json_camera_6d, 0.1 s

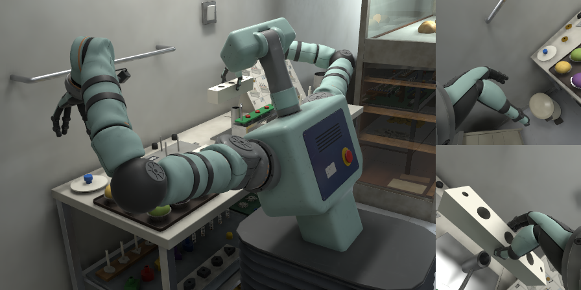R 51 -226 1672, -10 89 45, -81 -33 48, 40, tips 13 12 105, 20 65 105, 5 65 105. L -308 -23 963, 4 93 36, 85 16 -50, 81, tips 13 10 103, 18 -89 104, 3 -90 105. Base. Camera 592, -4 -93 -37
{"right": {"position": [0.051, -0.226, 1.672], "rotation": [-0.576, 0.318, -0.753, -0.812, -0.334, 0.480], "gripper": 0.040, "thumb": [0.013, 0.012, 0.105], "index": [0.020, 0.065, 0.105], "middle": [0.005, 0.065, 0.105]}, "left": {"position": [-0.308, -0.023, 0.963], "rotation": [0.529, -0.323, 0.785, 0.848, 0.162, -0.504], "gripper": 0.081, "thumb": [0.013, 0.010, 0.103], "index": [0.018, -0.089, 0.104], "middle": [0.003, -0.090, 0.105]}, "base": [0.000, 0.000, 0.000]}

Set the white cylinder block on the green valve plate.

{"right": {"position": [0.091, -0.235, 1.644], "rotation": [-0.588, 0.313, -0.746, -0.804, -0.330, 0.495], "gripper": 0.026, "thumb": [0.015, 0.043, 0.096], "index": [0.019, 0.049, 0.102], "middle": [0.005, 0.049, 0.100]}, "left": {"position": [-0.308, -0.023, 0.963], "rotation": [0.529, -0.324, 0.785, 0.848, 0.162, -0.504], "gripper": 0.081, "thumb": [0.013, 0.010, 0.103], "index": [0.018, -0.089, 0.104], "middle": [0.003, -0.090, 0.105]}, "base": [0.000, 0.000, 0.000]}
